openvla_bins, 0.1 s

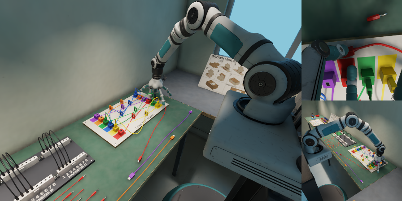R 27 -26 1104, -7 84 54, -13 53 -84, 91, tips 0 -22 147, 111 -36 129, 69 94 130, -12 17 147, -110 -36 130. Base. Camera 1367, 7 -84 -54

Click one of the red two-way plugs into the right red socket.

128 127 127 128 128 128 145 128 128 128 128 128 128 128 128 128 128 128 128 128 128 128 128 128 128
